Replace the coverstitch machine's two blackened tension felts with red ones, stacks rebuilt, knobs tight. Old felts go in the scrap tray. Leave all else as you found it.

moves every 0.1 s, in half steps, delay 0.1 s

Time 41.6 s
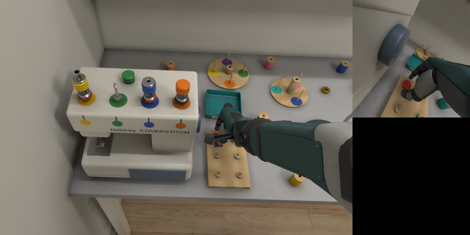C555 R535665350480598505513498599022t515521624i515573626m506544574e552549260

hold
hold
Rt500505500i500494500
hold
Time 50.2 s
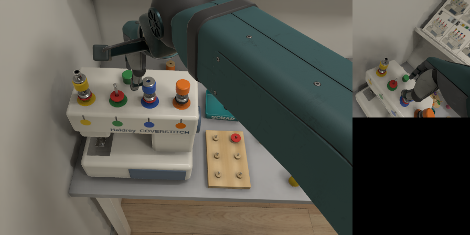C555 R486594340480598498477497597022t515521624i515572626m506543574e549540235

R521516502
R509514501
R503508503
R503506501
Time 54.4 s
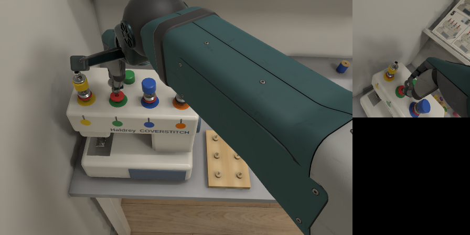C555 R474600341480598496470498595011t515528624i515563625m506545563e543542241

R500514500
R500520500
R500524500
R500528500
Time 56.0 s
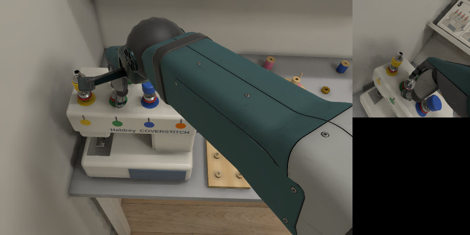C555 R474608341480598496470498595022t515521624i515572625m506543572e542543242

hold
Rm500501502
hold
R500496500m500500501
R500482500
R500462500
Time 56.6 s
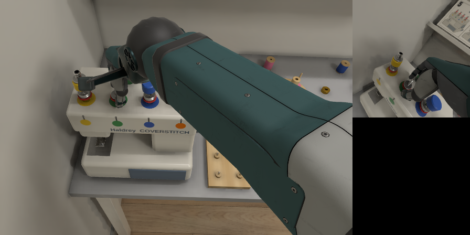C555 R474608341480598496470498595022t515521624i515572625m506544574e542543242

R500440500
R497428499
R483434499500496500500
R463450501500494500500
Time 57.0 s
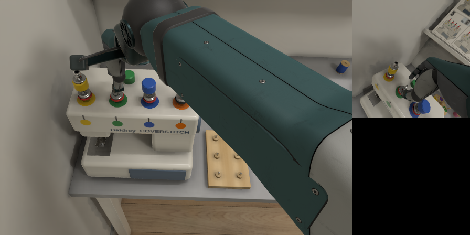C555 R473595341480598496470497595022t515521624i515572625m506543574e543542241

R438476503500490500500
R425496503500488500500
R437518501
R460532500501496502500
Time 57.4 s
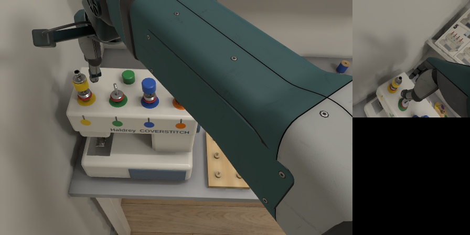C555 R461591341481598495463498593022t515521624i515572625m506543574e536546247

R483532499501498502500
R493524498
R497516499
R500508500
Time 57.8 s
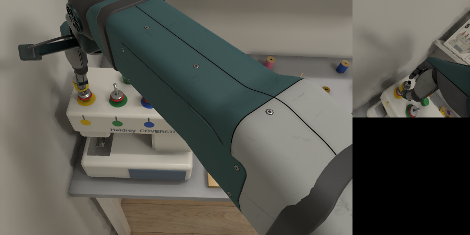C555 R457597341480598495462497593022t515521624i515572625m506543574e535546248

R500504500
hold
hold
Rt500505500i500496500
hold
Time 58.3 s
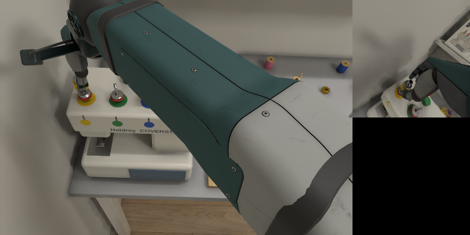C555 R457598341480598495462497593022t515521624i515572625m506543574e535546248

Rt500505500
Rt500504500i500496500
Rt500499500
Rt500499500i500496500
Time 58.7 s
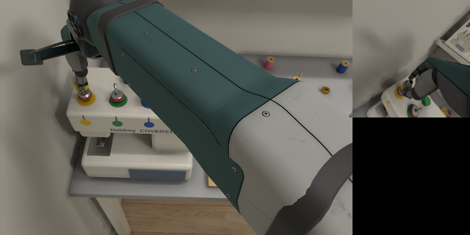C555 R457598341480598495462497593015t515526625i515568625m506543574e535546248

Ri500496500
Ri500496500
Ri500496500
Ri500496500
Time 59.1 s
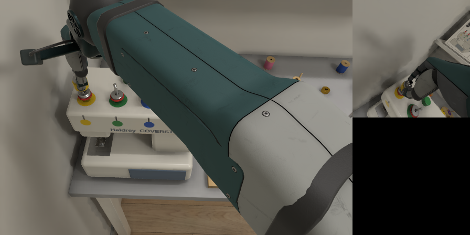C555 R457598341480598495462497593014t515524625i515563625m506543574e535546248

Rt500503500i500499500
Rt500505499i500497499m500500498
Rm500500497
Rt501506499i501495499m500500497
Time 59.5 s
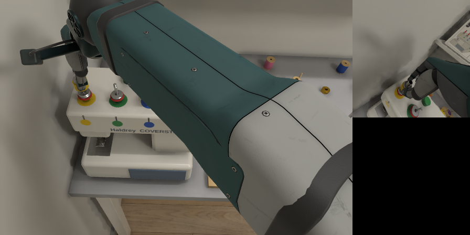C555 R457598341480598495462497593012t515526624i515562625m506543573e535546248

Rm500500497
Rm500500497
Ri500496499m500500497
R504496501t501508499i501492498
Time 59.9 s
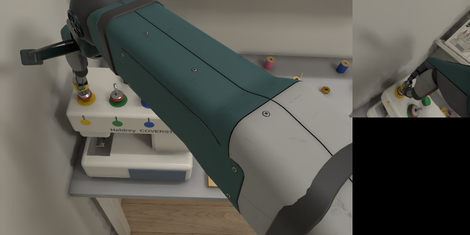C555 R457598341480598495462497593012t515526624i516562626m507544570e535546248

R510486499t500511498i501489497m500500497
R529482499500504500500t501511497m500500497
R556486499500508500500t501512497i502488496m500500497
R571498498500510500500m500500497
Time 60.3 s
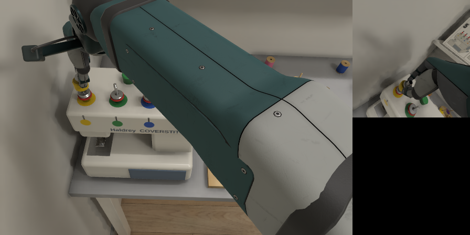C555 R462595341480598495464497593011t515527624i515561626m507544566e538545245

R565506498500510500500i502489496
R546514500
R526516502499504498500i501489497m500501498
R511514503
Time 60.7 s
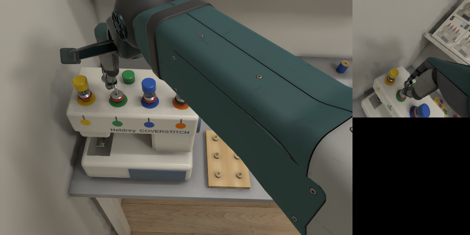C555 R473597341480598497469497595011t515527624i516561625m507544564e543542241

R503508501
R501504502
hold
hold
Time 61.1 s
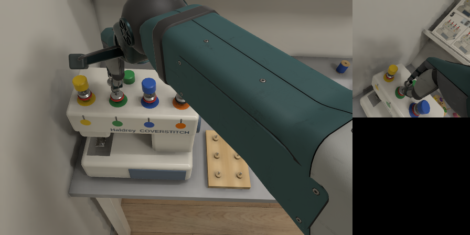C555 R474599341480598497470497595011t515527624i515561626m507545562e543542241

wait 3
R501502497
hold
R500504500
R500508500
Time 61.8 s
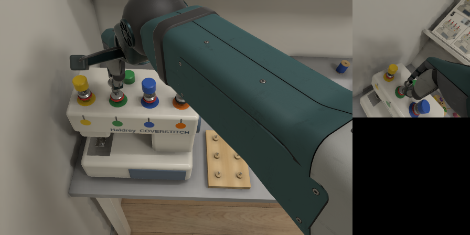C555 R474599341480598497470497595011t515527624i515561626m507545562e543542241

R500510500
R500510500
R500510500
R500512500
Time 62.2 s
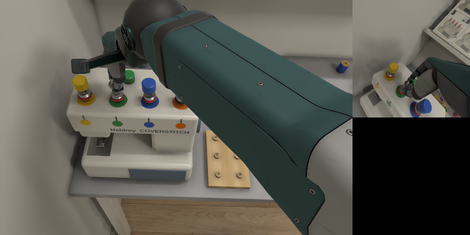C555 R474601341480598497470497595011t515527624i515561626m507545562e543542241

R500516500
R500520500
R500522500
R500520500
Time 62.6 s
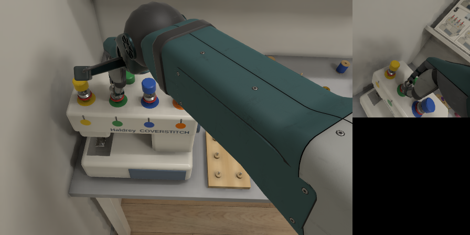C555 R474605341480598497470497595011t515527624i515561626m507545562e542543242

R500514500
R500508500t501509498i502491497
R500504500t500503499i500497499
Rt500499500i500501500
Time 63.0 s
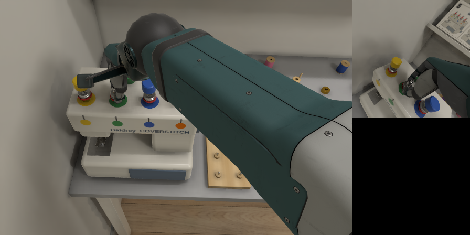C555 R474607341480598497470497595011t515527624i516562626m507545562e542543242

Rt500497500i499503500
Rt500495500i500505500
Rt500492500i500511500m500499505
Rt500496500i500509500m500499504
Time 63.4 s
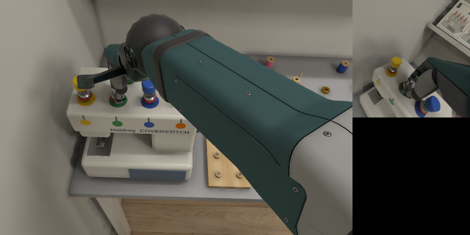C555 R474607341480598497470497595017t515523624i515566626m507545562e542543242

Rt500499500i500505500m500499509
hold
Rm499500506
Rt500501500m499500503
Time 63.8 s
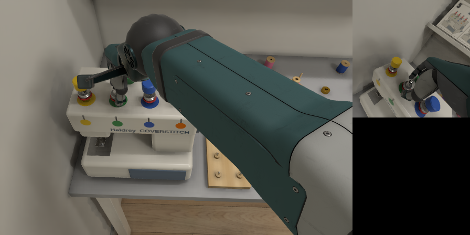C555 R474607341480598497470497595023t515520624i515573626m507543571e542543242

hold
Rm500500501
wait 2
R500492500t500499500
R500480500
R500464500
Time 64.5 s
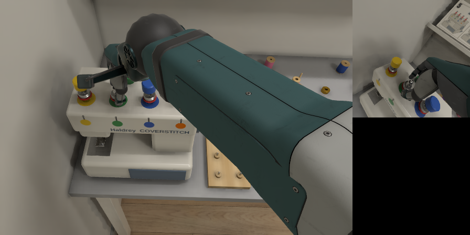C555 R474606341480598497470497595022t515521624i515573626m506543574e542543242

R501454502
R502450508503496495500
R505456517503490491500
R509474527505484484500
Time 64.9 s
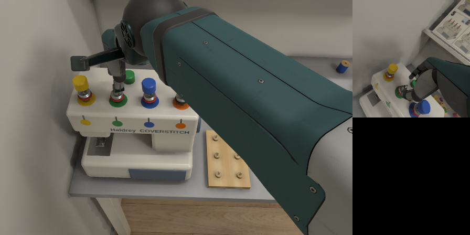C555 R474597342482598497468497595023t515520624i515573626m506543574e542543243

R508492533507480481500
R509498535508478480500
R511500534509478482500
R510500532512478484500
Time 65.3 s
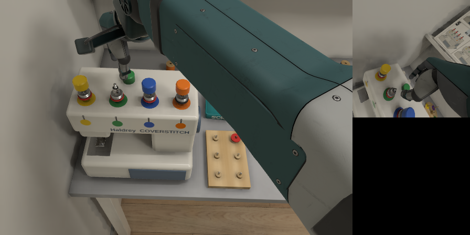C555 R477595349496600500454498589023t515520624i515573626m506543574e540546249

R510504532512478484500
R511518528510482486500
R509534522509486489500
R506542513504492494500
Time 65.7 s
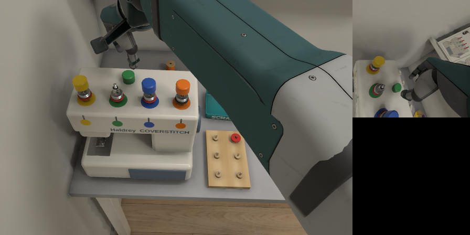C555 R479597355506600508442497581023t515520624i515573626m506543574e538547252

R502542506501496497500
R500528500
R500516500
hold
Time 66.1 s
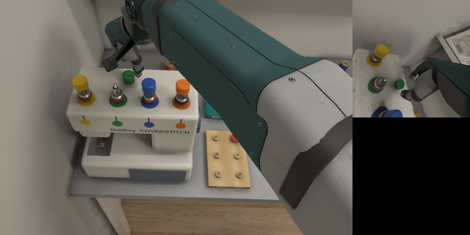C555 R480604356508599509439498579023t515520624i515573626m506543574e538548253

hold
hold
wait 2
R496506495
R493512492500498500500
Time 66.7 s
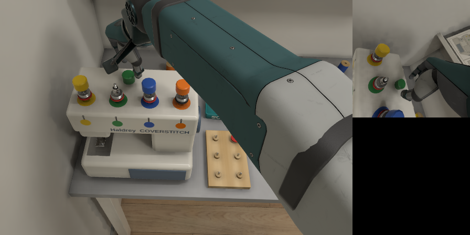C555 R480605356508599509439497579023t515520624i515573626m506543574e538548253

R491518490
R494522494500498500500
R496522495
R497514499
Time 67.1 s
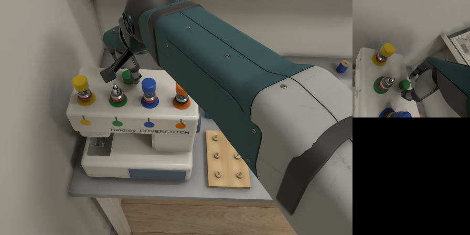C555 R478609355508599509438498579023t515520624i515573626m506543574e538548253

R498508501
R500504500
hold
hold
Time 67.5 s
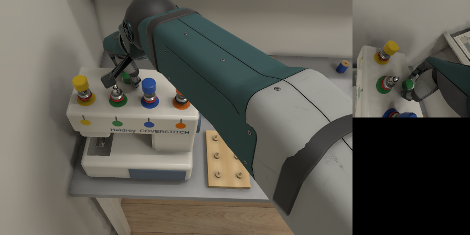C555 R478611355508599509438498579023t515520624i515573626m506543574e538548253

R500500500t501506500i500494500
hold
Rt500505500i500494500
Rt500504500i500493500
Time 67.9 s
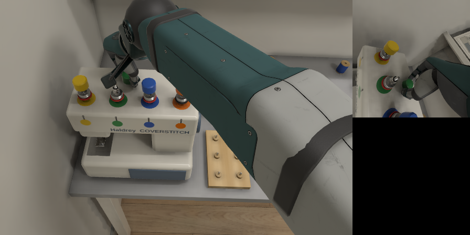C555 R478611355508599509438498579015t515525624i515568626m506543574e538548253

Rt500504500i500494500
Rt500501500i500497499
Rt500505499i500495498
Rt500509498i501491497m500500497
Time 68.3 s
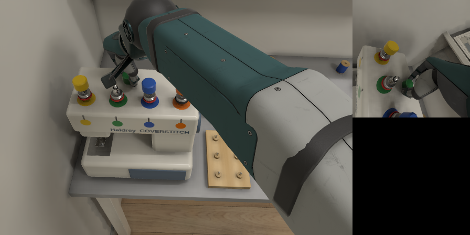C555 R478611355508599509438498579013t515526625i515565626m506543574e538548253

Rt501512497i502489497
Rt501511497m500500497
Rt501512497m500500497
Rt501511497i501489497m500500497
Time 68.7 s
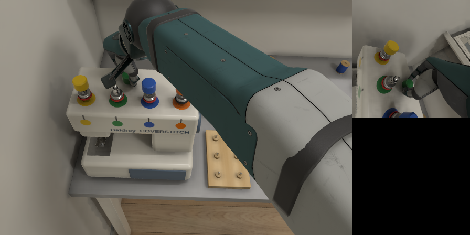C555 R478611355508599509438498579012t515527624i516564625m506543570e538548253

Rm500500497
R500498500
R500486500m500500497
R500470500
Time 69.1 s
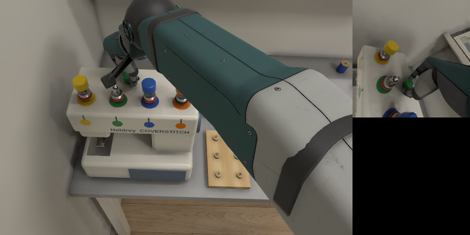C555 R478610355508599509438498579012t515527624i515564625m506544567e538548253

R500450500
R499436496m500501497
R494436475500496500500
R487448452500494500500
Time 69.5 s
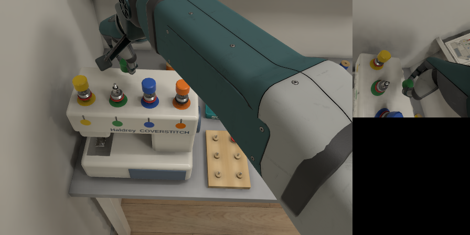C555 R477598353508599509438497578012t515527624i515564625m506544564e538547251

R482472437500492500500
R482492438500490500500
R487508458
R493512477
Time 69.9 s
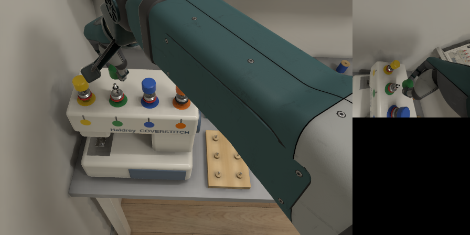C555 R474595341507599510433497574012t515527624i515564625m506544563e541543243

R495512491
hold
R497502499
hold
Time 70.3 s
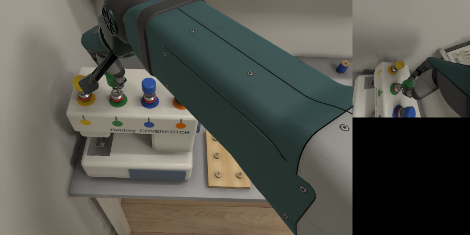C555 R474597340507599510433497574012t515527624i515564625m506544563e541543242

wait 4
R499502498500498500500
R499504498
R500506500500500500500
R501510502
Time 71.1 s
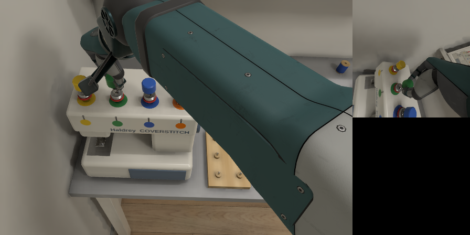C555 R473598340507599510433497574012t515527624i515564625m506544563e541543242

R500512500
R500510500
R500506500
hold
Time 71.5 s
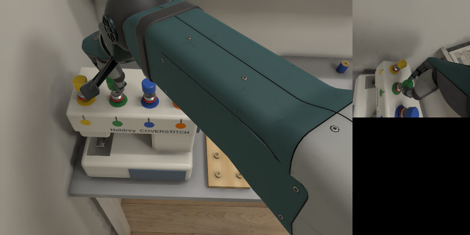C555 R473600340507599510433497574012t515527624i515564625m506544563e541543243

hold
hold
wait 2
R503498501492522513500
R505500503481544527500
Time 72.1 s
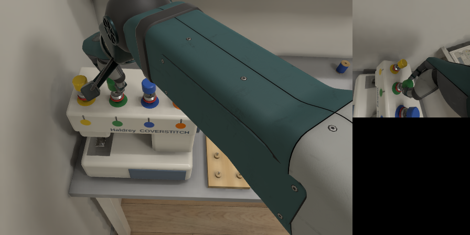C555 R473600340506599509434497575012t515527624i515564625m506544563e541543243

R508500504477560539500
R511500503477568547500t504511498
R511500501482564550500
R510502499489552544500t503508498i501492498
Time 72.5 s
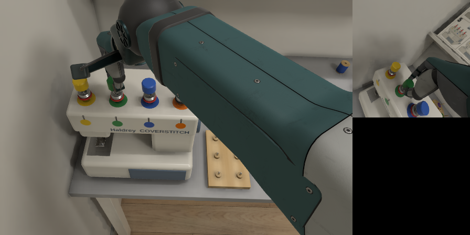C555 R474600340477597497473497596012t514528624i515565625m506544563e544542240

R508502499494530527500t500502499i500497499
R504500499499512511500t499498500i500501500
Rt499496500i500502500
R502500499500500500500t500495500i500504500
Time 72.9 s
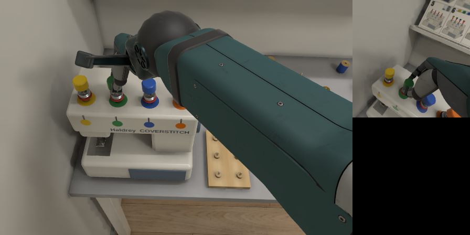C555 R474600340461592499492497600014t513527624i515567626m506544563e546541237

Rt501492500i500509499m500499505
Rt501495500m500500506
Rt501497500i500504500m500501507
R498500501499498498500t501499500m500500506
